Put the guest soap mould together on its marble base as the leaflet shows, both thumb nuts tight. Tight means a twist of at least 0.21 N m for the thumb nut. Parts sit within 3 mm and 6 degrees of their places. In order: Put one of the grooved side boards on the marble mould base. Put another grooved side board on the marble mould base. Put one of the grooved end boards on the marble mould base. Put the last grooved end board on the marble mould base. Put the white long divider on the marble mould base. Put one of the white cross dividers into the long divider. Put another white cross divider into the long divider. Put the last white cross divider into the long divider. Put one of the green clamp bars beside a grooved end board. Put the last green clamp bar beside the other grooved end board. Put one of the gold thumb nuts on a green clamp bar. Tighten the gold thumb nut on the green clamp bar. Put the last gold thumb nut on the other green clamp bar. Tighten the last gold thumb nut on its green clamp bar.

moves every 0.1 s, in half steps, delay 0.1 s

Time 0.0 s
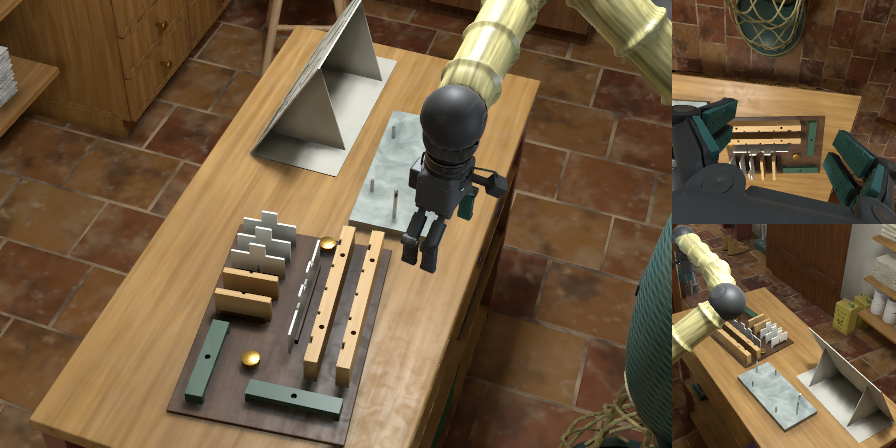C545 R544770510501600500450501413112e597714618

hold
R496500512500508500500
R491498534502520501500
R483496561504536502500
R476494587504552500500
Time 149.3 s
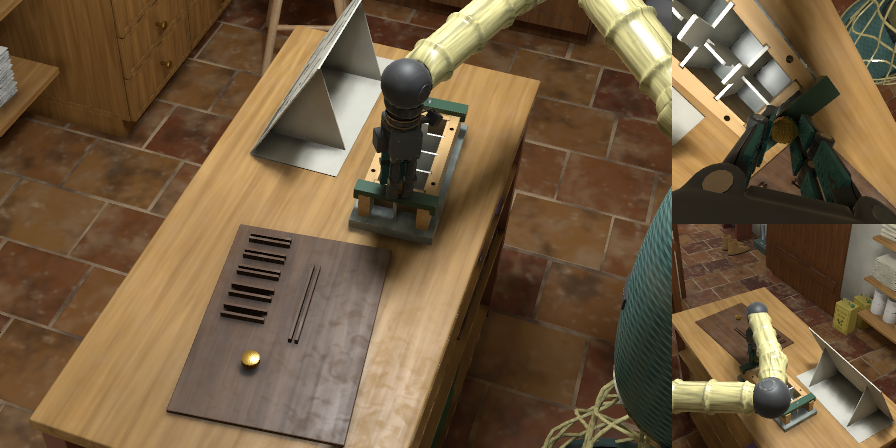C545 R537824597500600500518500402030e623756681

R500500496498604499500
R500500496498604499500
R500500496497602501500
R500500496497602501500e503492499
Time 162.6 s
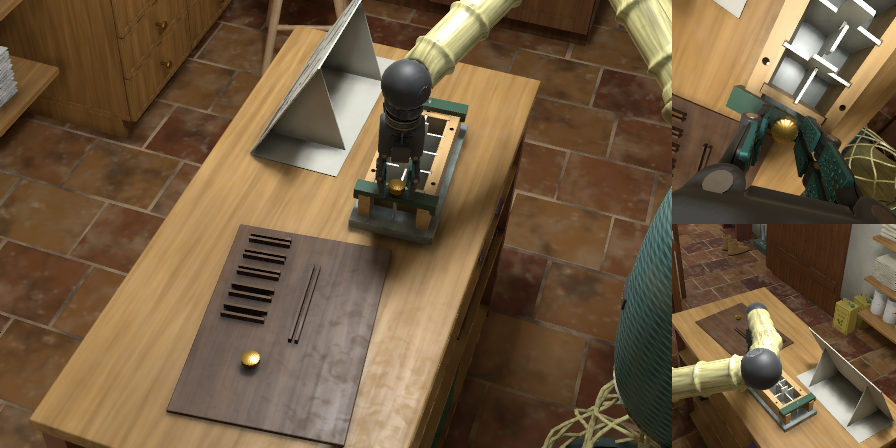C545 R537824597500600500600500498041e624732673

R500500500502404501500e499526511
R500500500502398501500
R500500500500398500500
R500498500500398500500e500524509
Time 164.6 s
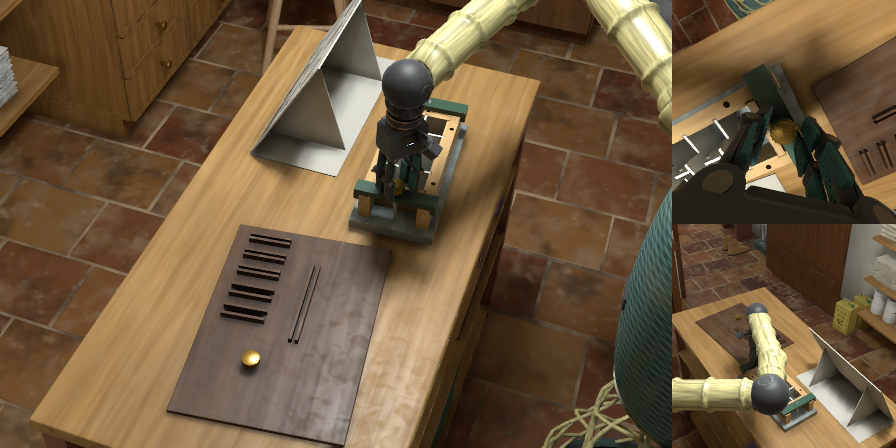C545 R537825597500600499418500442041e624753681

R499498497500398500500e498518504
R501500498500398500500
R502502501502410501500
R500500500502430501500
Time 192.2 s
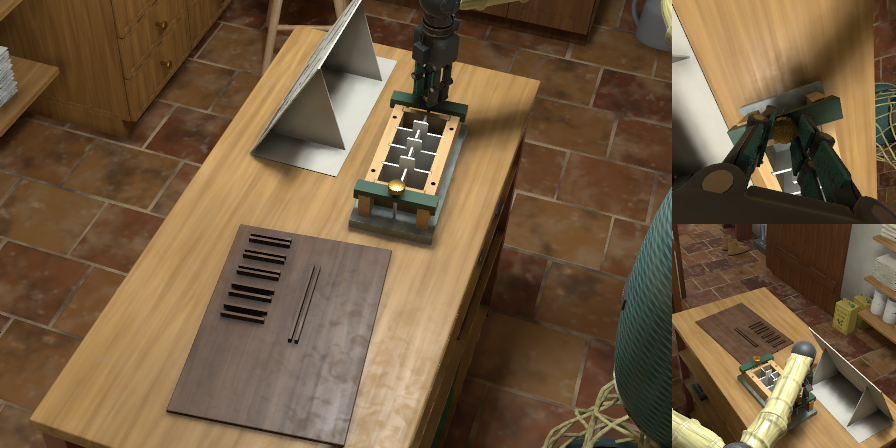C545 R557824666501600499562499422036e674766694

hold
R501498498500496500500
R501498498500474500500
R500498500500446500500e504510502
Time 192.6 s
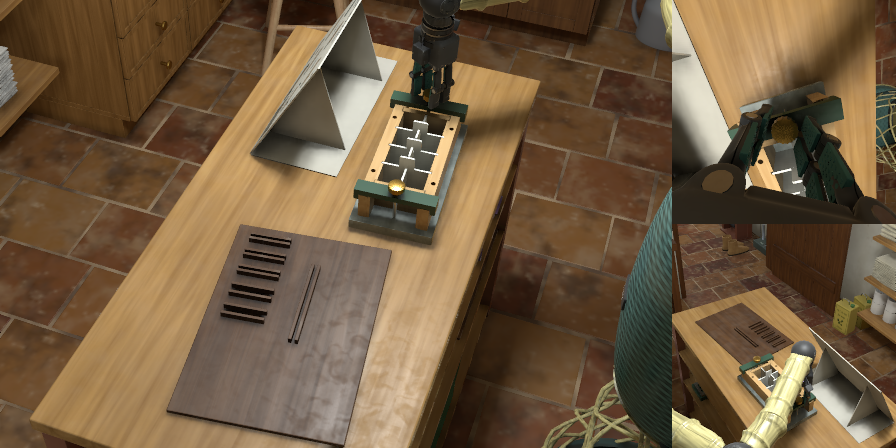C545 R557824666500600500569500427041e674766694

R501498498500422500500
R501500498500404500500
R499500497502396501500
R499500497502396501500
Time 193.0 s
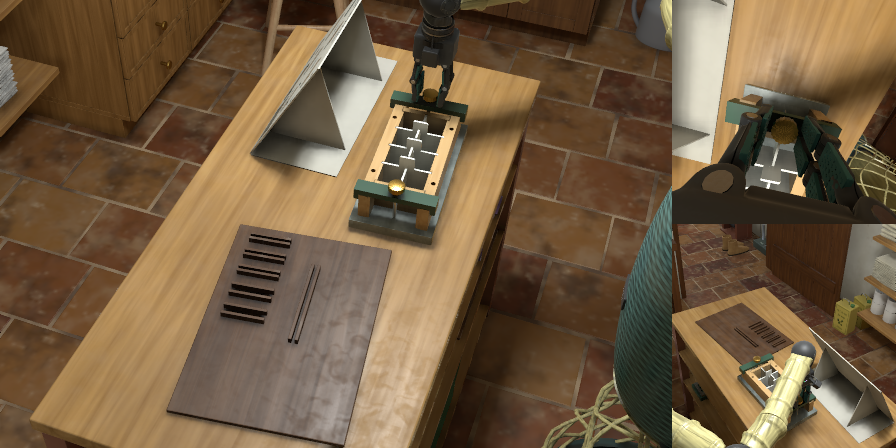C545 R557824666500600500599500486041e674767695

R500498500500396500500
R500498500501396498500
R501498498501396498500e497506501
R499500497500396500500
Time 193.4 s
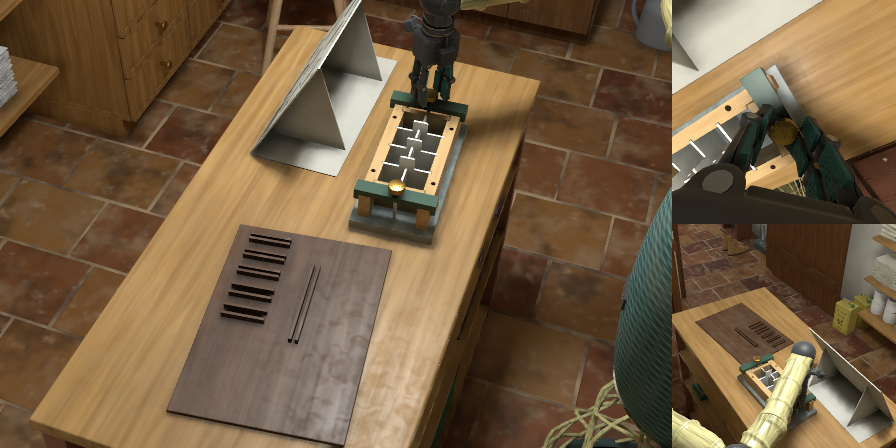C545 R557824666500600500585500552041e674767695

R500500500500396500500
R500498500502396501500
R499498497502396501500
R499500497500396500500e497508501
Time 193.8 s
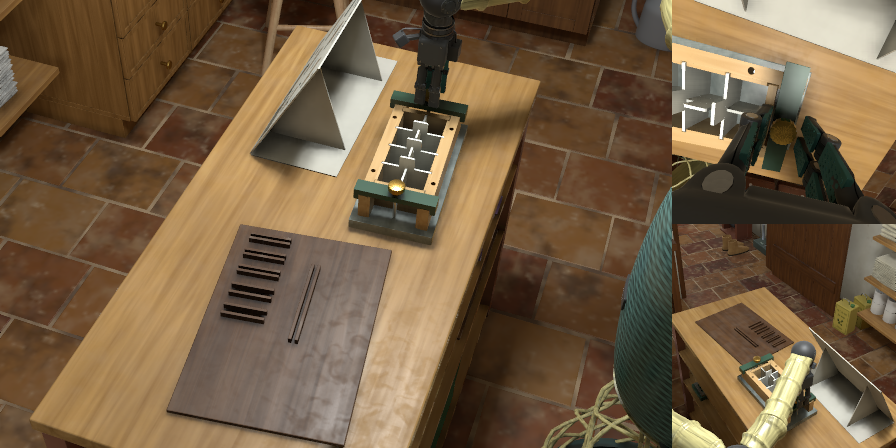C545 R557824666500600500524500597041e674768695

R501500498501396498500
R500500500501396498500
R501498498500396500500
R499498497500394500500
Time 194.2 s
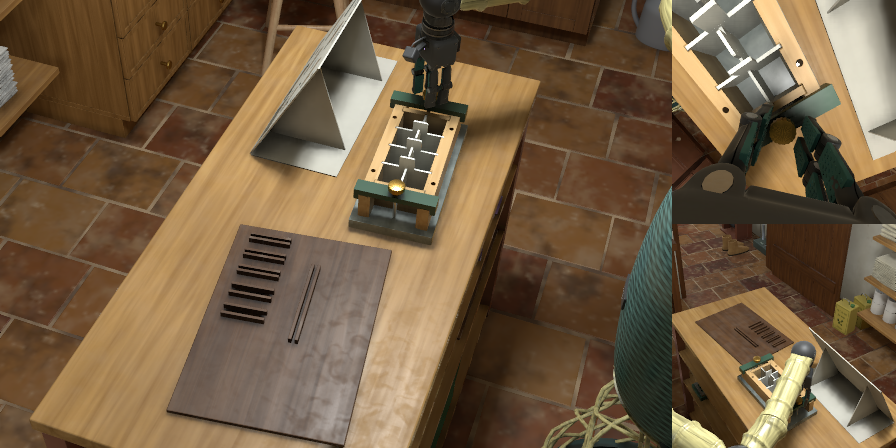C545 R557824666500600500448500586041e674769695

R501498498500396500500
R500500500501396498500e497506501
R500500500503396499500
R499500497500396500500
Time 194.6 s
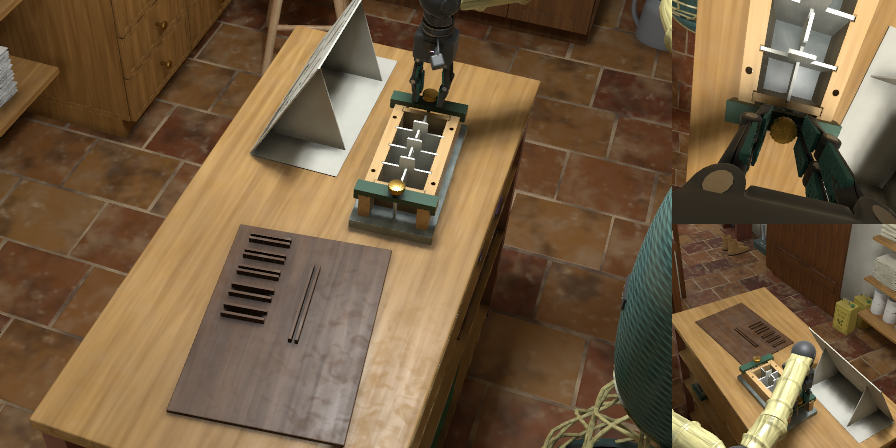C545 R557824666500600500403500524041e674769695

R499498497500396500500
R501498498500394500500
R501498498500396500500
R500500500501396498500e497506501
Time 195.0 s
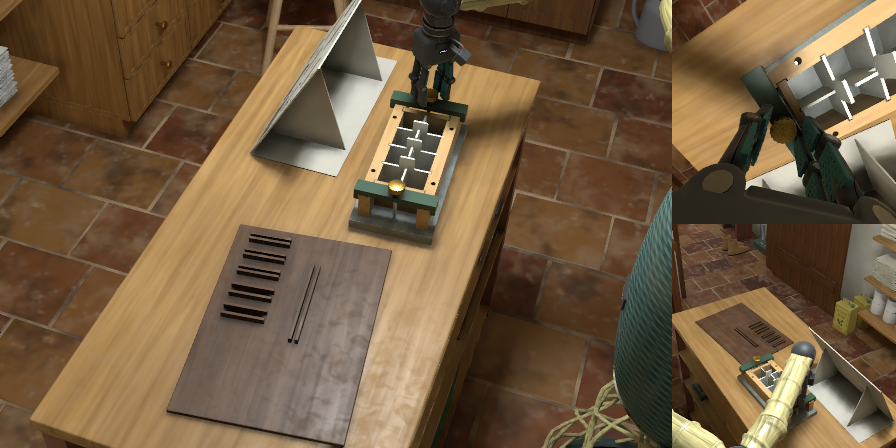C545 R557824666500600499414500448041e674769695

R500500500503396499500
R499500497502398501500
R501498498500412500500
R501498498500434500500
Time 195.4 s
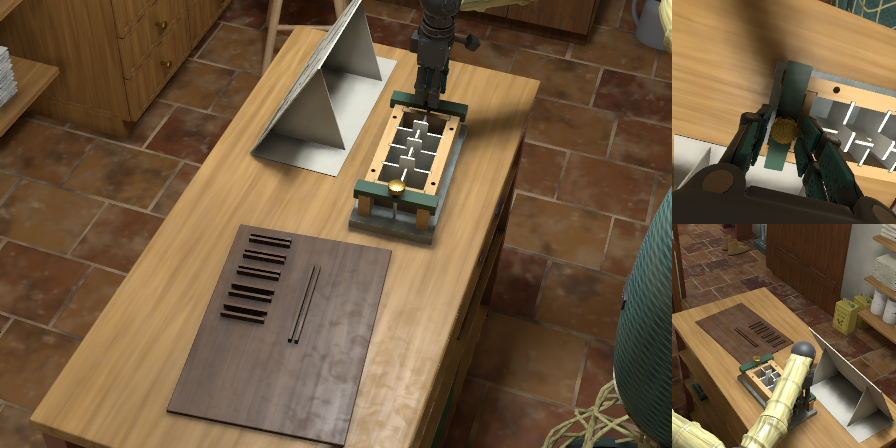C545 R557824666500600500474500404041e674770695

R498498499500462500500
hold
hold
hold
